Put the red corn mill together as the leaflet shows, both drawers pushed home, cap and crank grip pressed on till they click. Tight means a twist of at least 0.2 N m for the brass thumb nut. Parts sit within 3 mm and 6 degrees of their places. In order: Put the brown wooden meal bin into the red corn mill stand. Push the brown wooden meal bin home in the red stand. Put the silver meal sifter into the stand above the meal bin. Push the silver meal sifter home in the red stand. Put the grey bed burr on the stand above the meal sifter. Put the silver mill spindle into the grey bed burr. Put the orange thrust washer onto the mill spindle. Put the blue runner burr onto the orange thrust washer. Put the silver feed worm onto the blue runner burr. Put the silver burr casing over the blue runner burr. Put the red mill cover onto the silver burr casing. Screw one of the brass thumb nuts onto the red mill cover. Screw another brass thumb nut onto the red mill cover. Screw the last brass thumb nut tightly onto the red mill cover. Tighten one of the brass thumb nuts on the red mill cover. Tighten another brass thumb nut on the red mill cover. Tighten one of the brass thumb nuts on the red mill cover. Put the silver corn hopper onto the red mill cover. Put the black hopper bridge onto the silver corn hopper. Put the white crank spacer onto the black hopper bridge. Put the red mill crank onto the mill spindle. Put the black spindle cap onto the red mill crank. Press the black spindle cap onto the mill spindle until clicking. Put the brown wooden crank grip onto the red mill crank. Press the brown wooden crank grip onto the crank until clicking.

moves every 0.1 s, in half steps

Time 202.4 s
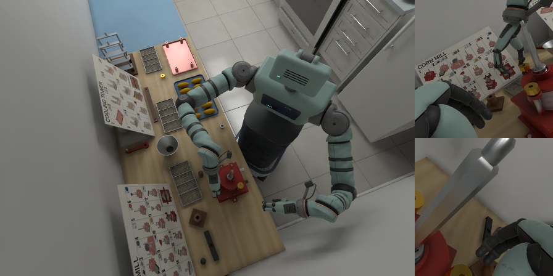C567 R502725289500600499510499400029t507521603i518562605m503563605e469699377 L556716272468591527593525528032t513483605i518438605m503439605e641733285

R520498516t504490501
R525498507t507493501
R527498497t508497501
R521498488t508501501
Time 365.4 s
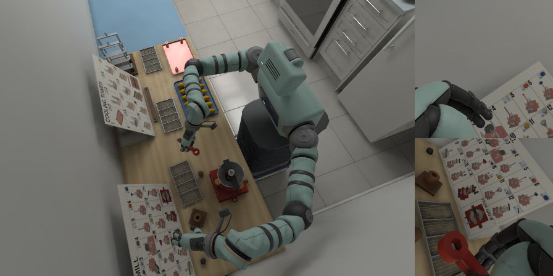C567 R476715330500600500439500421012t514528603i517553605m504553605e479694422 L478676246468591528593524526033t513483604i518439605m504438606e570685259

R570424468500532498500
R570426468500532498500
R570426468498532500500
R570428468498532500500
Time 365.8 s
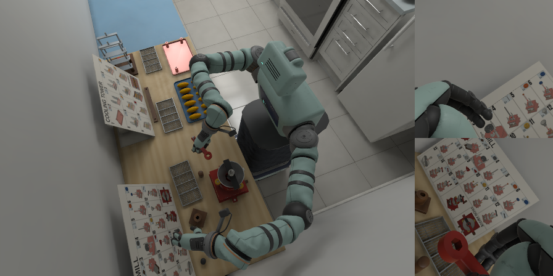C567 R491700322500600500421500439012t514528603i517553605m504553605e487674409 L478676246468591528593524526033t513483604i518439605m504438606e570685259

R572438468500530500500
R574454466500528500500
R572472468498526500500
R566488469498524500500
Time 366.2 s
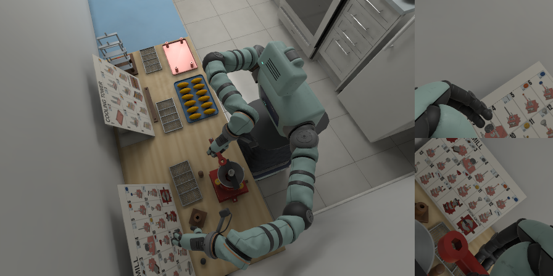C567 R507692314500600500410500457012t514528603i517553605m504553605e502659397 L478676246468591528593524526033t513483604i518439605m504438606e570685259

R553494476500518500500
R538496484500512502500
R521496494
R506496503498502500500
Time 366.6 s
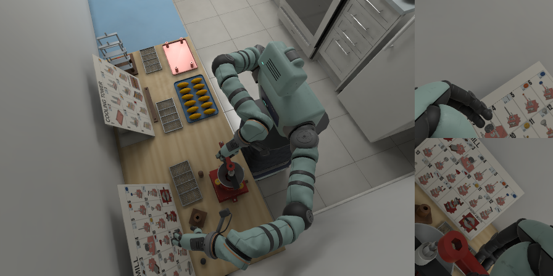C567 R514692311500600500407500464012t514528603i517553605m504553605e511656391 L478676246468591528593524526033t513483604i518439605m504438606e570685259

R502496504
hold
hold
hold
